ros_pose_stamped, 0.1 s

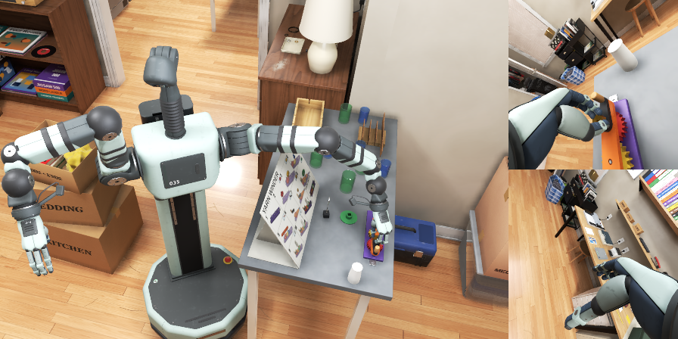R 381 -412 406, 0 0 -100, 100 0 0, 81, tips 13 -10 103, 18 89 104, 3 90 105, -11 90 102. L 420 613 70, -1 0 -100, -100 1 1, 13, tips 18 -26 104, 20 -49 104, 4 -54 104, -8 -35 48. Base. Camera 1174 -143 1382, -66 25 -71, 34 94 1
right_pose: {position: {x: 0.3809, y: -0.4118, z: 0.4060}, orientation: {x: -0.707, y: -0.707, z: -0.001, w: 0.001}}
right_gripper: {position: 0.0806}
right_thumb: {thumb_x: 0.0125, thumb_y: -0.0104, thumb_z: 0.1033}
right_index: {index_x: 0.0177, index_y: 0.0890, index_z: 0.1043}
right_middle: {middle_x: 0.0033, middle_y: 0.0896, middle_z: 0.1053}
right_ring: {ring_x: -0.0105, ring_y: 0.0899, ring_z: 0.1022}
left_pose: {position: {x: 0.4196, y: 0.6134, z: 0.0703}, orientation: {x: 0.702, y: -0.712, z: -0.003, w: 0.002}}
left_gripper: {position: 0.0131}
left_thumb: {thumb_x: 0.0179, thumb_y: -0.0262, thumb_z: 0.1038}
left_index: {index_x: 0.0197, index_y: -0.0493, index_z: 0.1038}
left_middle: {middle_x: 0.0044, middle_y: -0.0545, middle_z: 0.1043}
left_ring: {ring_x: -0.0082, ring_y: -0.0347, ring_z: 0.0480}
base: {forward: 0.0000, left: 0.0000, turn_left: 0.000}

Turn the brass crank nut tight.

right_pose: {position: {x: 0.3819, y: -0.4106, z: 0.4060}, orientation: {x: -0.707, y: -0.707, z: 0.000, w: 0.001}}
left_pose: {position: {x: 0.4205, y: 0.6179, z: 0.0705}, orientation: {x: 0.619, y: -0.785, z: -0.007, w: -0.001}}
left_gripper: {position: 0.0001}
left_thumb: {thumb_x: 0.0104, thumb_y: -0.0443, thumb_z: 0.0968}
left_index: {index_x: 0.0188, index_y: -0.0459, index_z: 0.1026}
left_middle: {middle_x: 0.0045, middle_y: -0.0478, middle_z: 0.1014}
left_ring: {ring_x: -0.0082, ring_y: -0.0356, ring_z: 0.0471}
base: {forward: 0.0001, left: 0.0001, turn_left: -0.001}
